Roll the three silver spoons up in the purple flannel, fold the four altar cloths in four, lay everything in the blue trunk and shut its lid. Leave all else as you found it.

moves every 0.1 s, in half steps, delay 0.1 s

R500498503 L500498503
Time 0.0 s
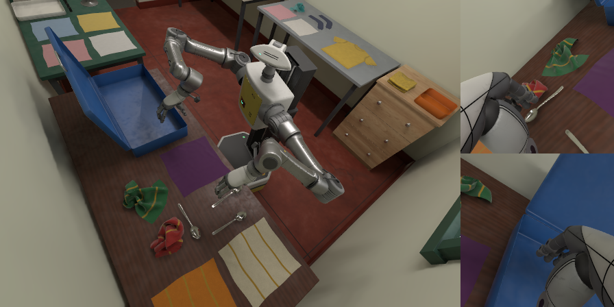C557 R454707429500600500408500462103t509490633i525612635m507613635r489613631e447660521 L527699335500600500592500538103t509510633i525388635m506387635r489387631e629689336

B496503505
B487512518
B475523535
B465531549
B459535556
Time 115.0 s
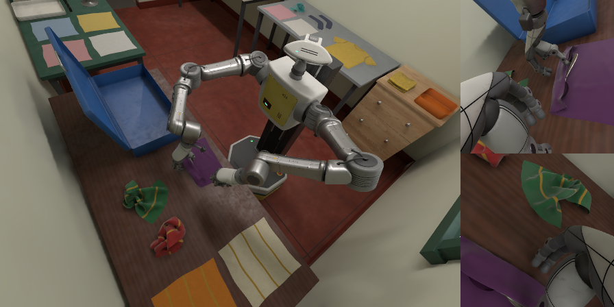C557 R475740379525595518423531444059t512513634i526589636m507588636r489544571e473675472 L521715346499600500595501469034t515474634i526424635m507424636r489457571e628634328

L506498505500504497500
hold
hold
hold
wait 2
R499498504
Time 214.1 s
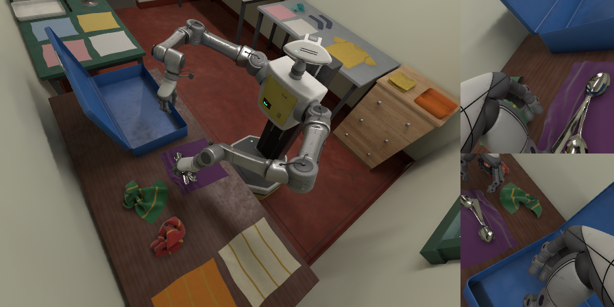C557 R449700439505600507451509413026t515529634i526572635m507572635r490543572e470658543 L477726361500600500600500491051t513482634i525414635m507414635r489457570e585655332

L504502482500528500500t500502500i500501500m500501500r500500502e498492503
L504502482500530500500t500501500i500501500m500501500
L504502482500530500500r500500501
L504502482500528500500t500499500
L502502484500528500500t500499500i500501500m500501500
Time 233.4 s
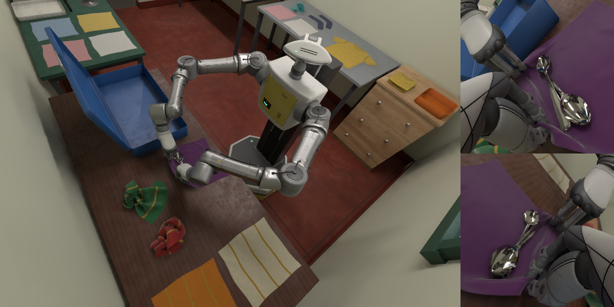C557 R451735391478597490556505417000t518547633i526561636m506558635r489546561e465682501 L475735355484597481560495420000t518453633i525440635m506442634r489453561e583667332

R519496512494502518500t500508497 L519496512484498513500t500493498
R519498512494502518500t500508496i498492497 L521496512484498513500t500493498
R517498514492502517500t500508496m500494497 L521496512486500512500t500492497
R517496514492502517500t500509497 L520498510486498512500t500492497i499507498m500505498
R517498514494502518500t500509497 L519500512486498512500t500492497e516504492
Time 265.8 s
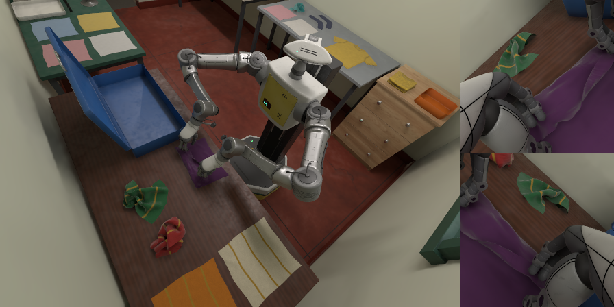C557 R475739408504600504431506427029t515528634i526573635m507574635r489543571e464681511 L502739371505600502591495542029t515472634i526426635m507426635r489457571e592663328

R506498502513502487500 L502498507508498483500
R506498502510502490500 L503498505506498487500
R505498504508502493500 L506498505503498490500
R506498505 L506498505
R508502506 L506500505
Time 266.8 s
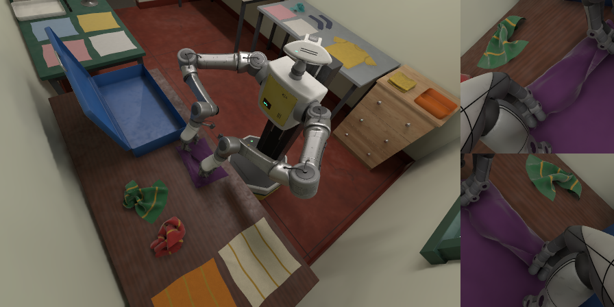C557 R479741410512599512431517429029t515528634i526573635m507574635r489543571e464680509 L505741374516599507589483543029t515472634i526426635m507426635r489457571e590662329

R511504506 L511504506
R509502507 L511504506
R509502507 L511502506
R509500507 L509500507
R511500509 L509498507
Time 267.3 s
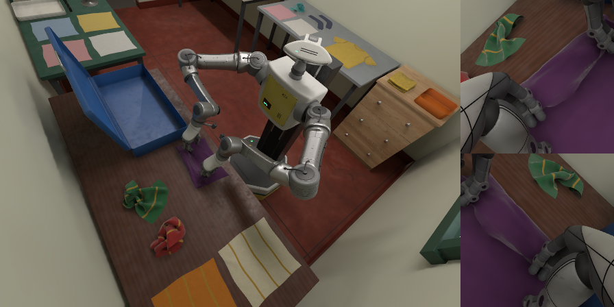C557 R481742412512599512431517429029t515528634i526573635m507574635r489543571e464681509 L507742375516599507589483543029t515472634i526426635m507426635r489457571e590663329

R511498509 L511498509
R509498507 L511498506
hold
hold
hold
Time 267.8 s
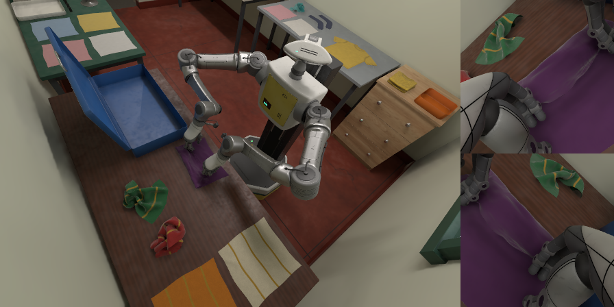C557 R482742413512599512431517429029t515528634i526573635m507574635r489543571e464681510 L508742376516599507589483543029t515472634i526426635m507426635r489457571e591663329

hold
hold
hold
R506482499499492502500t500497500i500503500m500503500 L504482501500508503500t500503500i500497500m500497500e510484497
R507464498499484502500t500498500i500502500m500502500e498472506 L507464498500516503500t500502500i500498500m500498500
R508458499498480503500t499495500i500505500m500505500e498468509 L510458497499520504500t499505500i500496500m500495500
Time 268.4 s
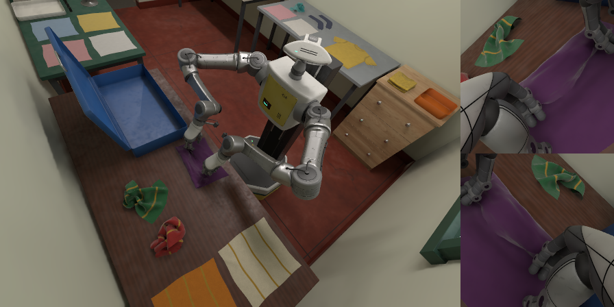C557 R483739413511599512435516426033t515526634i526575635m507576635r489543571e464678511 L509739376515599506591484538033t515474634i526424635m507424635r489457571e593659328

R510464500498478503500t500498500i500502500m500501500 L511464499499522504500t500502500i500499500m500499500
R510478503498478503500t499497500i500504500m500503500 L511480499499524504500t499504500i500497500m500497500
R510488503496476502500 L512488497499526504500m500498500
R512494504496474502500 L514494498499528504500i500498500
R514494508496472502500t500499500 L516494500499530504500
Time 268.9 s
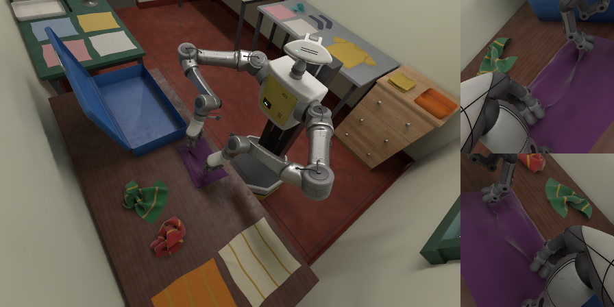C557 R485734413506599511452512413041t514523634i526580635m507579635r489543571e464675514 L511734375512599502598488517041t514478634i526421635m507421635r489457571e600656326

R517494511496470502500 L519496502501530506500
R517496511494468501500 L519496502501532506500
R517498511494468501500 L519496502501534506500
R516498512494468501500 L519496502501534506500
R517496511494468501500 L519498502501534506500
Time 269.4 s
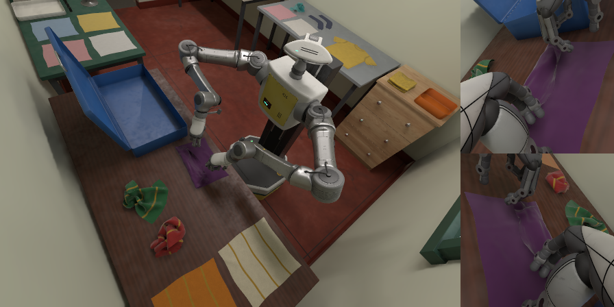C557 R489733415501600508478508403041t514522634i526580635m507579635r489543571e464674521 L516733375507600499599493487041t514478634i526421635m507420635r489457571e609655324

R517496511496468499500 L519498502501534506500
R516498512496468499500 L518496504502534504500
R514498511496468499500 L515498504502532504500
R513500510496470499500 L512500504500532503500
R511502509496470499500 L512502504502532501500e494474508
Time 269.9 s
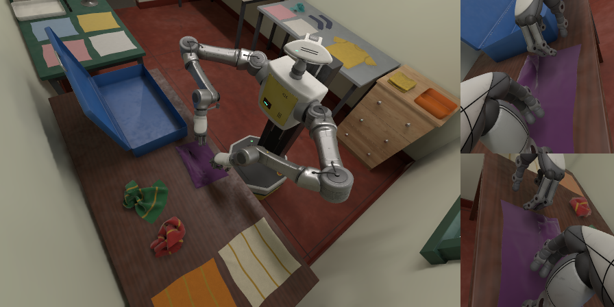C557 R492733418500600504507504400041t514522634i526580635m507579635r489543571e465672525 L519733375503600499591497458041t514478634i526421635m507420635r489457571e613652324

R509504507496470499500e502484504 L510504503502532501500e490470510
R509508507497470498500 L509508505502532504500e488476509
R509512507498470499500 L509512505500532503500e485484506
R509514507498470499500 L510516503502532501500
R509516507496470499500 L510518503502532501500
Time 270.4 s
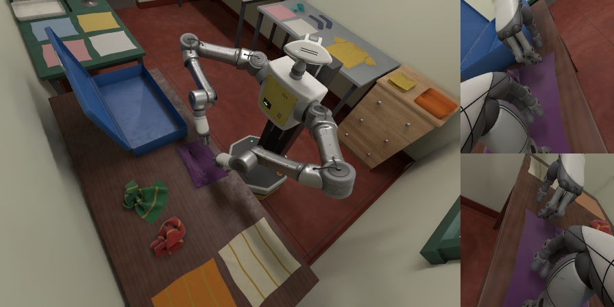C557 R494736419500600501534501406041t514522634i526580635m507579635r489543571e465669526 L522736376500600500575500433041t514478634i526421635m507420635r489457571e611647325

R508516506496472499500 L508516503502532501500
R506510505498484499500 L505510504502520501500
hold
L503498502
hold
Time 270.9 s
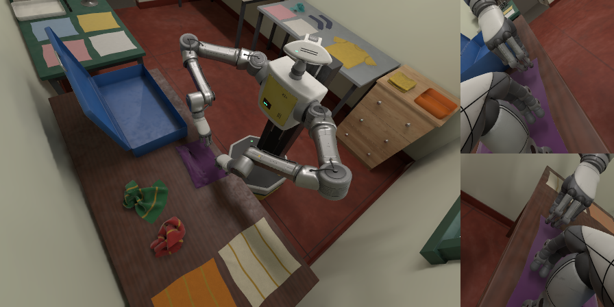C557 R495738420501600499546499411041t514522634i526580635m507579635r489543571e465669526 L523738377499600501564502423041t514478634i526421635m507420635r489457571e610649325

hold
hold
R502500501
R500500503 L502500501
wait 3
R502506501 L502506504
R502514504 L501514506
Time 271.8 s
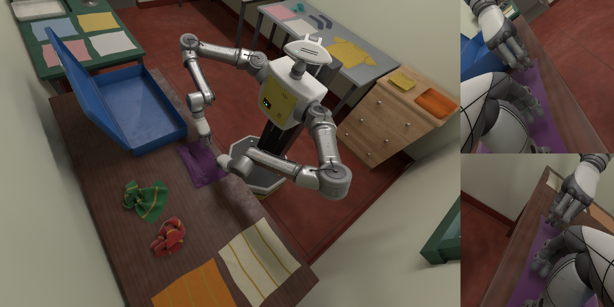C557 R495738420501600499546499411041t514522634i526580635m507579635r489543571e465669526 L523739377499600501564501423041t514478634i526421635m507420635r489457571e610650325

R501518506 L499516507
R501516506 L501516506
R502516507 L502516507
R502516507 L502514507500502500500
L501508506
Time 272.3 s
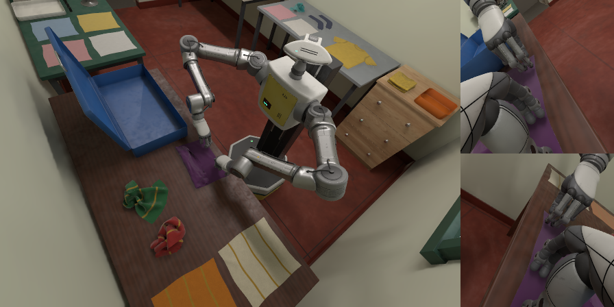C557 R495743421501600499546499411041t514522634i526580635m507579635r489543571e465672527 L522743378499600501564501423041t514478634i526421635m507420635r489457571e608652325

hold
R502498501
hold
R502500501
R502502501 L502500501
R502502501 L502502501
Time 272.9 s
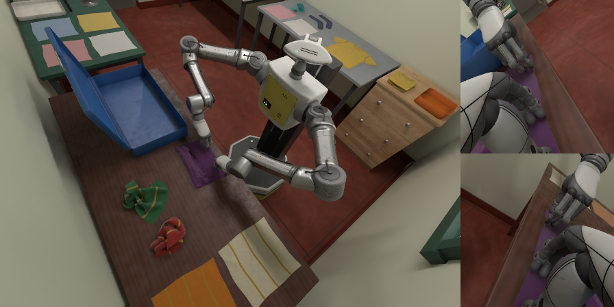C557 R495744422501600499546499411041t514522634i526580635m507579635r489543571e465673527 L522744378500600501563501423041t514478634i526421635m507420635r489457571e607652325

R502502501 L502504501
R502504501
L503502502
hold
L502504501
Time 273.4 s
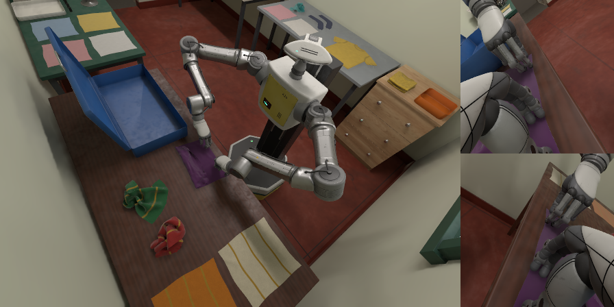C557 R495745422500600499546499411041t514522634i526580635m507579635r489543571e465673527 L522745378500600501563501423042t514479634i526421635m507420635r489457571e607653325

R502504501
Lt500499500
Rt500499500
L502506501
hold
hold
hold
L503504500
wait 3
R502504501
R503504500 L500506503
R504504498t500501500 L499506504t500499500m500501500
R502504497t500507499i500497500m500497499r500500499 L499504504t500492499i500503500m500504499r500500499
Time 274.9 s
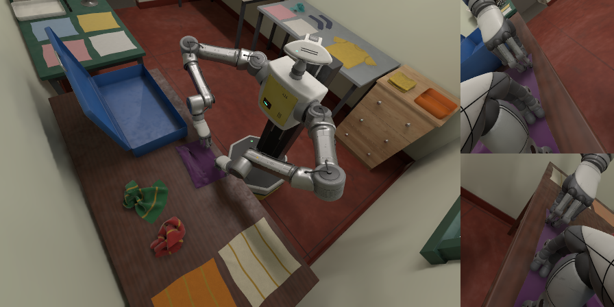C557 R495745421500600500546499411042t514521634i526580635m507579635r489543571e465673526 L522745378500600501563501423042t514479634i526421635m507420635r489457571e607653325

R502504497t501515497i499494499m500494498r500500497 L499504504t501484497i499506499m500507498r500500497
R502504497t502523495i499491498m499491497 L499506504t502477495i499510498m499510497
Rt501518495i499491498m499492498r500500497 L499504504t501482496i499510498m499509498r500500497
R503502500t500511497i499491499m500493499r500500497 L502504504t500489497i499509499m500507499r500500497
R504502498t499506499i500493499m500495500r500500497 L502504504t499494499i500508499m500505500r500500497
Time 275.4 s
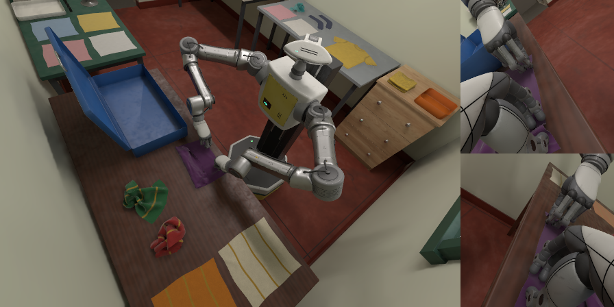C557 R496745420501600499546499411012t518542629i525572634m506569632r489543568e465674526 L521745379499600501563501423010t518457630i525429634m506432632r489457567e606653325

R502498501t497485505i501504502m501505503r500500504 L502498501t498499500i500506499m500502500r500500497
Rt497486505i501505502m500505503 Lt498499501i500506499m500502500r500499497
Rt498497502i500499501m500500501r500501503 Lt499498500i499505499m500503500r500499497
Rt501513497i499494499m500492498r500501497 Lt499497500i500504500
Rt501518495i499491498m500490497r500500497 Lt499496499i500504500m500503500r500499498
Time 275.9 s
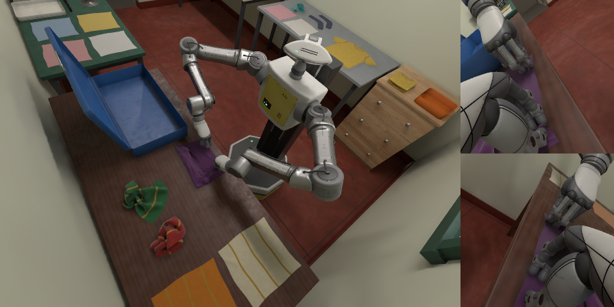C557 R496745420501600499546499411019t516536633i525572635m507570634r489544570e465673526 L521745379500600501563501423001t518454630i524436633m506437633r489456562e606653325

Rt499492502i501499500m500503501r500499500 Lt499497500i500504500m500503500
R502500501t497483503i501506501m500509502r500500504 Lt499501501i500502500m500501500r500499499
Ri501508502 Lt498504502m500500501r500498499
Rt499493501i501505501m500502501r500500502 Lt498505502i500500501
R502498501t500503501i500498500m500496500 L502496501t499500500i500502500m500502500r500500501
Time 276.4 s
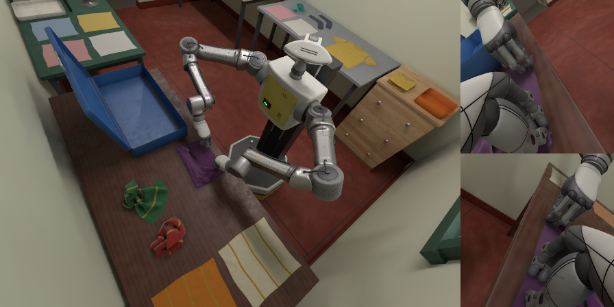C557 R496745420501600499546499411024t515531633i525571635m507572635r489544571e465673526 L521745379500600501563501423001t518455632i525438634m506438634r489454560e606653325

R500494500i500496500 L502492501t500495498i500503499m500504499r500500501
R499488502m500495500 L501488498t500493498i500504499
R499486502t501504500i500496500m500496500 L501486498t500495498r500500499
R500484503t501504500i500496500m500496500 L501484498t500496499
R502486501i500496500m500496500 L502486501t500495499i499503499m500502499
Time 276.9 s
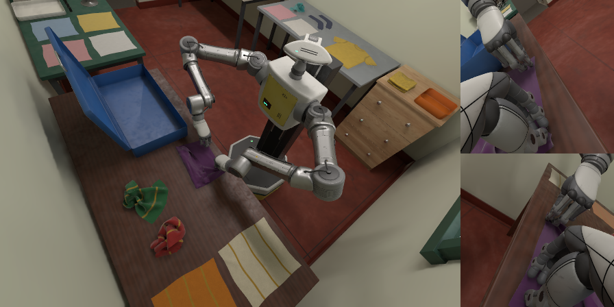C557 R495743421501600499546499411013t516536634i526566635m507566635r489543572e465672526 L521743379500600501563501423000t518454632i525439634m506441633r489454561e607652325

R500486500t501503500i500496500m500496500 L500486500t500495499
R500486500t501503500i500496500m500496500 L501486498t500495498i499504499m500503499
R499486502t501503500i500496500m500496500 L501486498t500495498
R500486503t501503500i500496500m500496500 L502486501t500495498
R499486502t501503500i500495500m500495500 L502486501t500494498
